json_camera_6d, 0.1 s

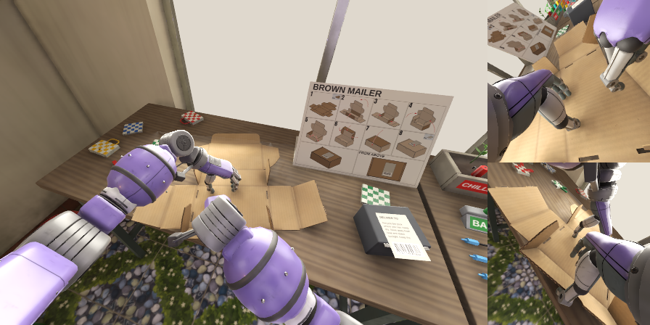R -74 174 529, 0 73 69, -18 -68 72, 50, tips 15 1 117, 15 87 119, 6 44 74, -10 40 66. L -70 88 641, 0 70 71, -99 12 -12, 55, tips 15 -12 125, 21 -82 125, 4 -82 125, -12 -82 122. Base. Head -1 45. Camera 531, 0 -71 -70
{"right": {"position": [-0.074, 0.174, 0.529], "rotation": [-0.983, 0.127, -0.129, -0.181, -0.675, 0.715], "gripper": 0.050, "thumb": [0.015, 0.001, 0.117], "index": [0.015, 0.087, 0.119], "middle": [0.006, 0.044, 0.074], "ring": [-0.010, 0.040, 0.066]}, "left": {"position": [-0.070, 0.088, 0.641], "rotation": [0.171, 0.702, -0.692, -0.985, 0.119, -0.123], "gripper": 0.055, "thumb": [0.015, -0.012, 0.125], "index": [0.021, -0.082, 0.125], "middle": [0.004, -0.082, 0.125], "ring": [-0.012, -0.082, 0.122]}, "base": [0.000, 0.000, 0.000], "head": [-0.010, 0.783]}

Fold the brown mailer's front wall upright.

{"right": {"position": [-0.073, 0.162, 0.543], "rotation": [-0.983, 0.128, -0.134, -0.183, -0.575, 0.797], "gripper": 0.043, "thumb": [0.014, 0.009, 0.123], "index": [0.015, 0.089, 0.124], "middle": [0.006, 0.044, 0.074], "ring": [-0.010, 0.040, 0.066]}, "left": {"position": [-0.071, 0.102, 0.652], "rotation": [0.166, 0.694, -0.700, -0.986, 0.116, -0.119], "gripper": 0.056, "thumb": [0.013, -0.015, 0.125], "index": [0.021, -0.086, 0.125], "middle": [0.005, -0.084, 0.126], "ring": [-0.012, -0.082, 0.122]}, "base": [0.000, 0.000, 0.000], "head": [-0.010, 0.783]}
